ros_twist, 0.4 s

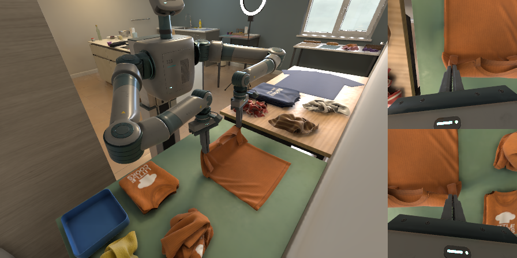R 437 -137 136, 9 0 -100, -17 -98 -2, 4. L 436 149 135, 8 0 -100, 17 -99 2, 4. Base. Camera 852 -616 699, -59 57 -57, 72 70 -4

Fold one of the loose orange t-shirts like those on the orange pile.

right_twist: {linear: {x: -0.096, y: -0.002, z: -0.089}, angular: {x: 0.00, y: 0.11, z: 0.01}}
right_gripper: {position: 0.000}
left_twist: {linear: {x: -0.096, y: 0.001, z: -0.089}, angular: {x: 0.01, y: 0.10, z: 0.01}}
left_gripper: {position: 0.000}
cmd_vel: {linear: {x: 0.000, y: 0.000}, angular: {z: 0.000}}
